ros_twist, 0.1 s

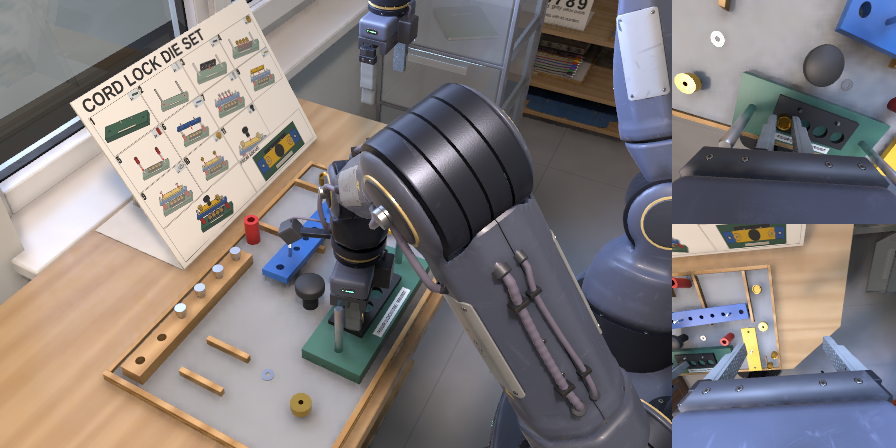R 522 -307 212, 0 0 -100, 0 -100 0, 110. L 395 40 54, 0 0 -100, 25 -97 0, 21. Base. Camera 147 561 740, 35 -65 -67, -88 -47 0

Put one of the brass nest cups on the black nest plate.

right_twist: {linear: {x: 0.000, y: 0.000, z: 0.000}, angular: {x: 0.00, y: 0.00, z: 0.00}}
right_gripper: {position: 0.110}
left_twist: {linear: {x: 0.000, y: 0.000, z: 0.000}, angular: {x: 0.00, y: 0.00, z: 0.00}}
left_gripper: {position: 0.036}
cmd_vel: {linear: {x: 0.000, y: 0.000}, angular: {z: 0.00}}
